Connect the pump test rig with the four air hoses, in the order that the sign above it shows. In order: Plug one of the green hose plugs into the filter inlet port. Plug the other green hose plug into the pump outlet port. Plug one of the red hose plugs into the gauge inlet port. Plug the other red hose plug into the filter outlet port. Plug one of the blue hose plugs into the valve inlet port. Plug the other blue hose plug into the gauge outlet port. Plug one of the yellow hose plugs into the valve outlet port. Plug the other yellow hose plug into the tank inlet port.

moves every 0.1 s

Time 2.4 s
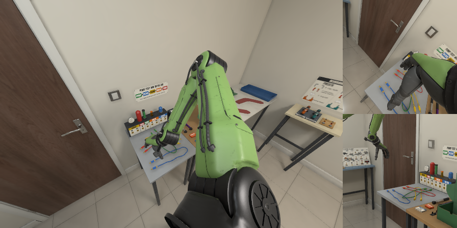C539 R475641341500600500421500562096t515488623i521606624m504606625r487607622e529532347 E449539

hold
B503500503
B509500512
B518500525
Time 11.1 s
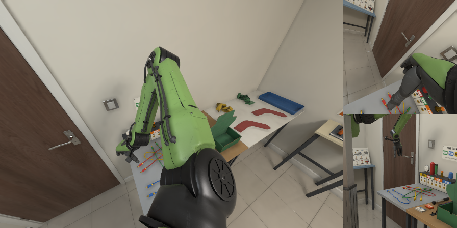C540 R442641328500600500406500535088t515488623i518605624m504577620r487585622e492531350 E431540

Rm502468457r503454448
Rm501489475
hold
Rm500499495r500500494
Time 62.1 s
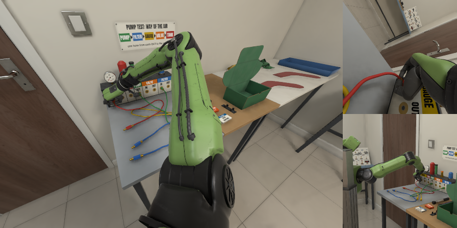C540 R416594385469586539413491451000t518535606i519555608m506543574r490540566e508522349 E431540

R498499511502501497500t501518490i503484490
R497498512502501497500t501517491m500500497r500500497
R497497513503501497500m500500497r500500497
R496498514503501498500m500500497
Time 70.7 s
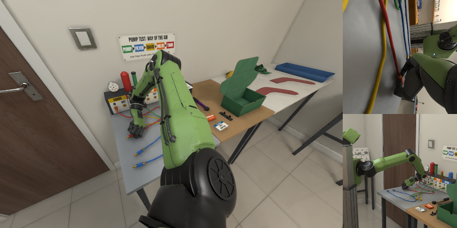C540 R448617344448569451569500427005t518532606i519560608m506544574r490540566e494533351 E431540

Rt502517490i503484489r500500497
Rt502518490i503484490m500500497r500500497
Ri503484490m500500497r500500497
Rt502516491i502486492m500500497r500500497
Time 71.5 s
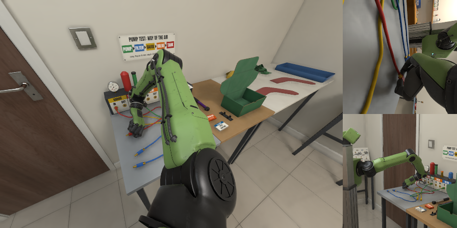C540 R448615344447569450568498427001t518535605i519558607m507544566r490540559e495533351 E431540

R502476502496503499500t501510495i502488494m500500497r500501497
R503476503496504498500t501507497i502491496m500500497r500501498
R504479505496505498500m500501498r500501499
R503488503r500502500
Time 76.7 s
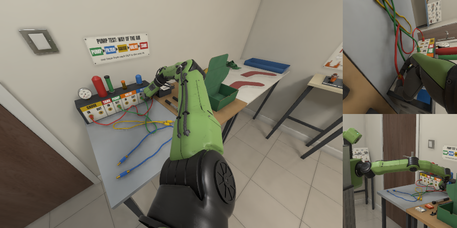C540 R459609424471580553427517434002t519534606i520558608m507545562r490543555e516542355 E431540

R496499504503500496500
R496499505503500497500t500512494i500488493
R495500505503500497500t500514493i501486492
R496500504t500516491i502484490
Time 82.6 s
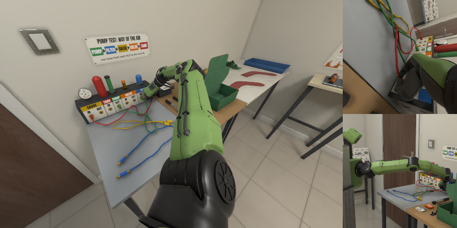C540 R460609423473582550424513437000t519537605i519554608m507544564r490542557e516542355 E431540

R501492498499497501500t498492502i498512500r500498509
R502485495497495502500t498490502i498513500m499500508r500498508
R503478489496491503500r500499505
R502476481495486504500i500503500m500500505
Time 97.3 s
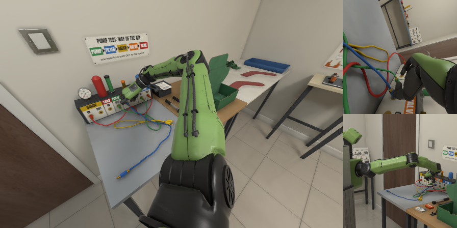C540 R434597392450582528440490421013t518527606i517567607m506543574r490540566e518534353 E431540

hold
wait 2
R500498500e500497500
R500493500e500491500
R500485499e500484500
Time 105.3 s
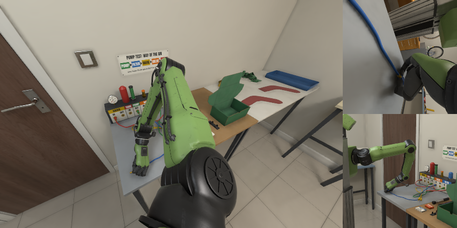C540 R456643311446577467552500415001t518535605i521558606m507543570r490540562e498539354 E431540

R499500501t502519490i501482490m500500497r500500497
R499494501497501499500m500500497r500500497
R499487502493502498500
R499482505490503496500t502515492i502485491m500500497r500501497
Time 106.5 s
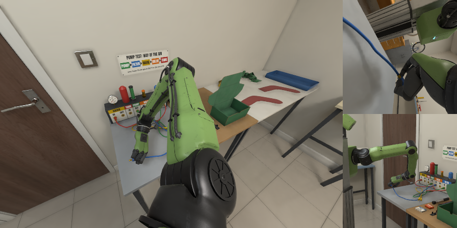C540 R456632319450575457542477412003t519534606i518558607m507545562r490543555e506540354 E431540

hold
B500500505
B500500519
B500500537
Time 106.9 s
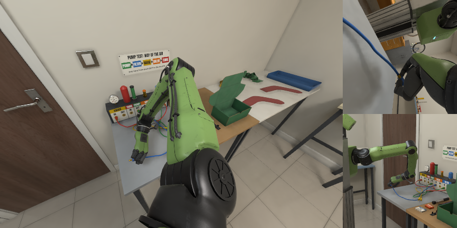C540 R456632319450575456542477412003t518534606i518558607m507545563r490543555e506540354 E431540

B500500550
R498499499500499500500 B500500551
B500500542
R500500500 B500500524
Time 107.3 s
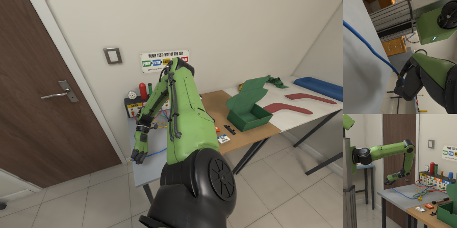C540 R456631319451575456543477413003t518534606i518558607m507545563r490543555e506540354 E431540

hold
hold
hold
hold
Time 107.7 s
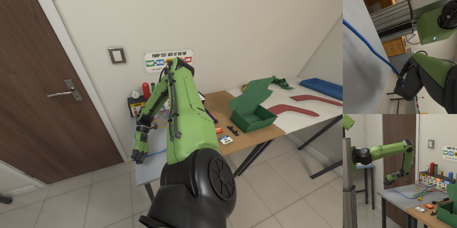C540 R456631319450575456543477413003t518534606i518558607m507545563r490543555e506540354 E431540

hold
R497500513501506498500
R495499529501512495500
R494498543501518492500
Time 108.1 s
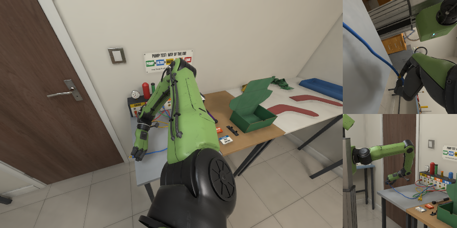C540 R455631325449577461534477409003t518534606i518558607m507545563r490543555e509541355 E431540

R493497552502522491500
R493496558502525492500
R494495560503527492500
R495494559503528493500t500511494i502490494
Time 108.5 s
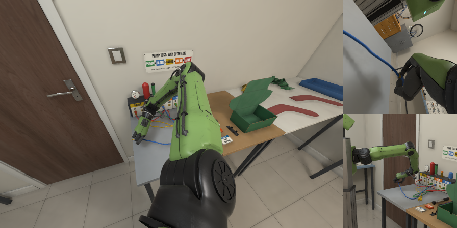C540 R452630349449584482498477403003t518534606i518558607m507545563r490543555e517544355 E431540

R496494560503529493500t500513493i502488493
R498494560503530494500t501515492i503486492
R499494560503531495500t501517490i503484490
R499495559504532495500t502519489i504483489
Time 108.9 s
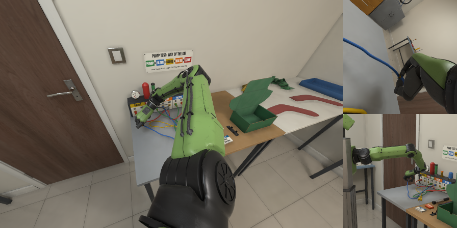C540 R451628372454589503460482410002t518534606i518558607m507545563r490543555e522547355 E431540

R499498558505532494500t502519488i504482488
R497503553507532493500
R496507545509529492500
R494509533510523492500
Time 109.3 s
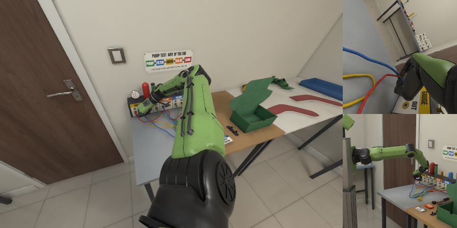C540 R451628399472591531420496441002t518535606i518558607m507545563r490543555e521546355 E431540

R493510521509516493500
R494511511508511494500
R495510507507508494500
R495509505507506495500t501517490i504483490
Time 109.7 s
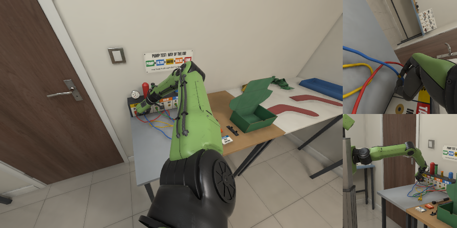C540 R449632406488588545410510458002t519535606i518558607m507545563r490543555e515543355 E431540

R495508503506505496500t501513493i503487493m500500499
Rt500508495i502491495r499500499
Rt500508496r499500500
hold
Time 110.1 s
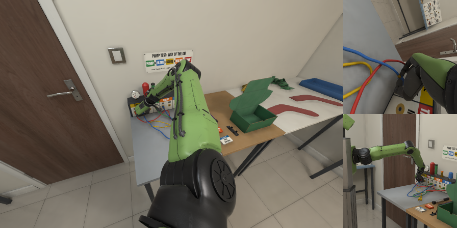C540 R448634407493586551409515462002t518534606i518558607m507545562r490543555e512542355 E431540

Rm500500501
hold
R499500502501500498500
R497500505502501496500
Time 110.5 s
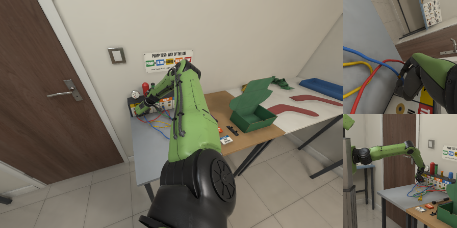C540 R448634408494586551409516462003t518534606i519558607m507545563r489543555e511542355 E431540

R496500506502501495500
R496500505501501495500
R498500505501500496500
R498500505502500497500t500510495i501490495
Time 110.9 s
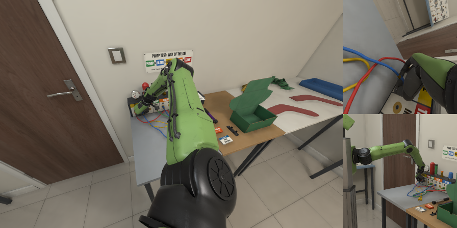C540 R447634410500585553410523464003t518534606i519558607m507545563r489543555e505540354 E431540

R498499506503500498500t501512494i502488494
R498500505505499499500t501510495i502490495
R498499507506499499500t500511495i501489495
R499499509504499497500t499514493i500488493
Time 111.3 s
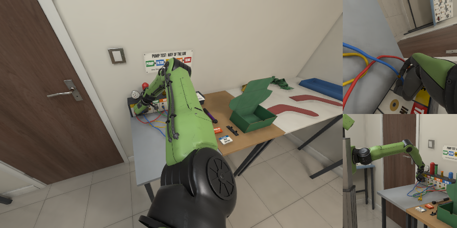C540 R446634412501582557411527464003t519534606i519558607m507545563r489543555e503540355 E431540

R498498510t500516492i502486492
Rt501518490i503483489
Rt501519489i503482488
Rt501521487i504480486
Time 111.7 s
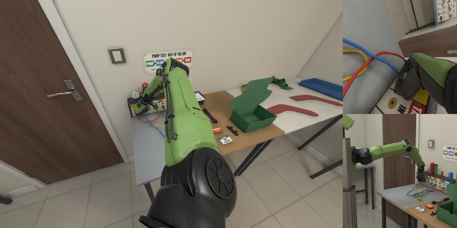C540 R446634413502581558411529464002t520534606i519558608m507545563r489543555e501540355 E431540

Ri504480486
R499500504t500518489i503483488m500500501r501499502
R499501501500501501500t499509496i501492495m500499505r501499505
R501502497499501502500t498498501i499503499m500498508r501497509
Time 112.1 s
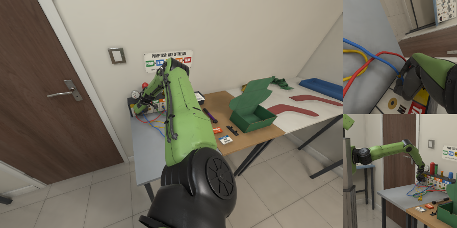C540 R446634413502581558411528463002t520534606i519558608m507545564r490542557e502540354 E431540

R502502494498502504500t498495502i499507500m500500506r500498508
R502500491496503506500t498494502i499507500m500501504
R503500488494504507500t499495500i499506500m500501503r500500502
R502500489495504506500t500499499i500504500r500500501
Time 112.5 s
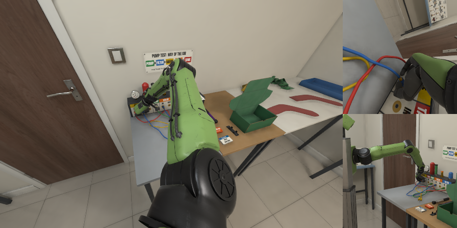C540 R447634409498584554408519466011t517528608i518565608m507545571r490540565e508541355 E431540

R501500495497502503500
Rm500499502
hold
hold
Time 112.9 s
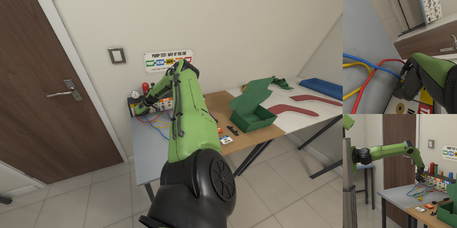C540 R448634408496586552407516467011t517529607i518566607m507544574r490540566e510541355 E431540

Ri499500501
R500500500t500501500
Rt500505499i500495500
R501499500500500501500t500504500
R501499501t500503500i501494500
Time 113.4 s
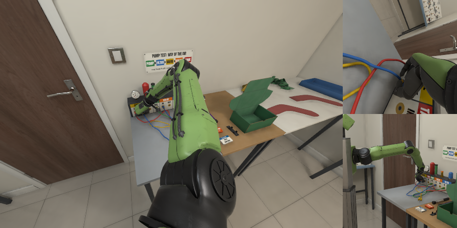C540 R448634408496586552407515467005t518533606i518562608m507544574r490540566e511541355 E431540

R500500501500500500500i501495500
R499500502501500498500t500501500i501495500
R499500503501500497500t500502500i500495500
R499499505501500497500t500503500i500495500
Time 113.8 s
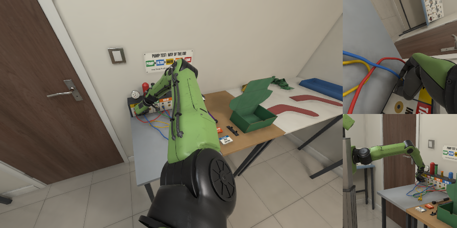C540 R448634409498585552407518467000t518535607i518556608m507544574r490540566e509541355 E431540

R499499506501500497500t500503500i501495500
R499498507502500497500t500500499i501498499
R499498510502501497500t500507495i501492495m500500498r500500498
R498498511502501497500t500514492i502486491m500500497r500500497
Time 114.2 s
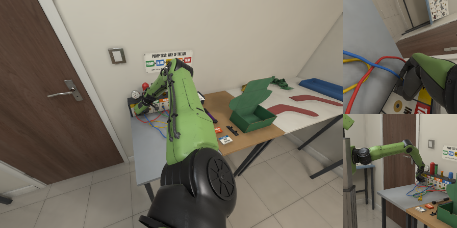C540 R448634411502585553409523467000t518535605i519554607m507544573r490540565e505541355 E431540

R497496513502501498500t501517490i503484490m500500497r500500497
R498495514502501498500t501516492m500500497r500500497
R497496515503501497500m500500497r500500497
R498497514503501497500m500500497r500500497
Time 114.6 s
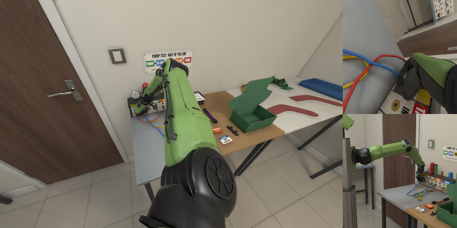C540 R447635412505584554410527467000t519536605i520554607m507544569r490540561e501540355 E431540

R499496515503501498500m500500497r500500497
hold
Rm500500497r500501497
R500496512501501502500
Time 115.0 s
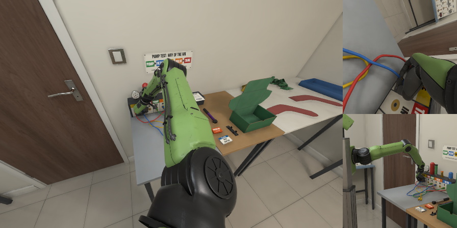C540 R447635413506584554410528466000t519536605i520554607m507544566r490541558e499541355 E431540

R501496508501501504500m500500497
R502497504500501505500m500501498r500501499
R502498500500501505500
R502498499499501504500
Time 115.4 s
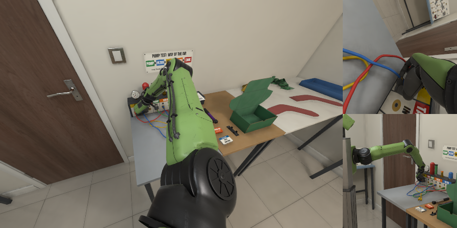C540 R447634411501584554408522467000t518537606i519555608m507545563r490542556e505540354 E431540

Rt501516491i503483489r500501500
hold
hold
R500498499t502516490
R500496499499499501500t502512492i503486490m500500501r500500501
